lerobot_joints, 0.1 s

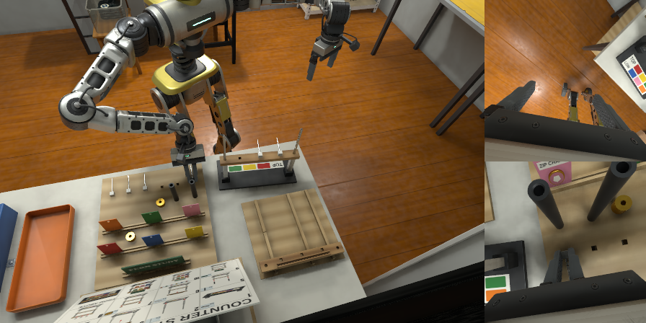R joints 72 64 -106 124 37 -73 105, 388 -293 36, 37 -21 -90, -50 -87 0, 13. L joints 90 57 -77 101 -87 103 -135, 444 278 253, 0 0 -100, 0 -100 0, 110. Torso joints 437. Base. Camera 872 -522 898, -40 40 -83, 67 74 3
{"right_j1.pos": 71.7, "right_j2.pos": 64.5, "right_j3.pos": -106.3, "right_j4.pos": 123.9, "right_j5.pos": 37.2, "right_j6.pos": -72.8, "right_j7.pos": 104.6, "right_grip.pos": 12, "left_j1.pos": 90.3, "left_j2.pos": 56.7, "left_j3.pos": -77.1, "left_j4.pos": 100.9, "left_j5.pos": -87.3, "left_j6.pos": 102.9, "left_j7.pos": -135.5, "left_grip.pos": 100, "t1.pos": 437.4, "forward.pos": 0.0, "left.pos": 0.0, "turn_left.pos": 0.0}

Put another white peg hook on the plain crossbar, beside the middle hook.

{"right_j1.pos": 72.1, "right_j2.pos": 64.7, "right_j3.pos": -106.1, "right_j4.pos": 124.4, "right_j5.pos": 37.7, "right_j6.pos": -73.2, "right_j7.pos": 104.3, "right_grip.pos": 0, "left_j1.pos": 90.3, "left_j2.pos": 56.7, "left_j3.pos": -77.1, "left_j4.pos": 100.9, "left_j5.pos": -87.3, "left_j6.pos": 102.9, "left_j7.pos": -135.5, "left_grip.pos": 100, "t1.pos": 437.5, "forward.pos": 0.1, "left.pos": 0.0, "turn_left.pos": 0.0}
